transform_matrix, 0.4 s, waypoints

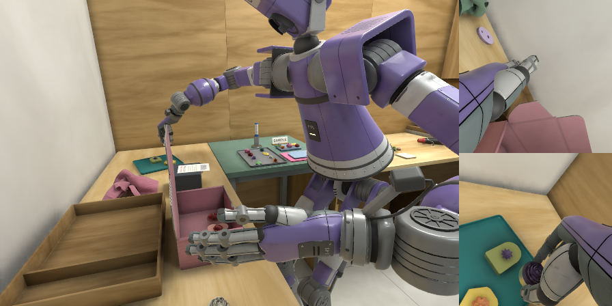R 415 -580 99, 0 0 -100, 53 -85 0, 19, tips 15 23 124, 15 70 125, 6 44 63, -10 42 56. L 441 289 218, 14 -97 18, -95 -7 32, 30, tips 55 -104 75, 27 -143 97, 4 -154 102, -18 -145 97. Base. Camera 592 578 387, -38 -87 -30, -91 41 -4
right matrix: 0.845 0.534 0.004 0.415 0.535 -0.845 -0.002 -0.580 0.002 0.004 -1.000 0.099; gripper: 0.019; thumb: 0.015 0.023 0.124; index: 0.015 0.070 0.125; middle: 0.006 0.044 0.063; ring: -0.010 0.042 0.056
left matrix: 0.297 -0.945 0.136 0.441 0.212 -0.074 -0.974 0.289 0.931 0.318 0.179 0.218; gripper: 0.030; thumb: 0.055 -0.104 0.075; index: 0.027 -0.143 0.097; middle: 0.004 -0.154 0.102; ring: -0.018 -0.145 0.097
base: 0.000 0.000 0.000

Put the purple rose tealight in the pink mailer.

right matrix: 0.806 0.592 0.003 0.434 0.592 -0.806 0.005 -0.478 0.005 -0.003 -1.000 0.112; gripper: 0.004; thumb: 0.015 0.034 0.122; index: 0.016 0.058 0.123; middle: 0.006 0.045 0.063; ring: -0.010 0.043 0.056
left matrix: 0.297 -0.945 0.136 0.442 0.212 -0.074 -0.974 0.289 0.931 0.318 0.179 0.218; index: 0.027 -0.144 0.096; middle: 0.004 -0.153 0.102; ring: -0.017 -0.145 0.097
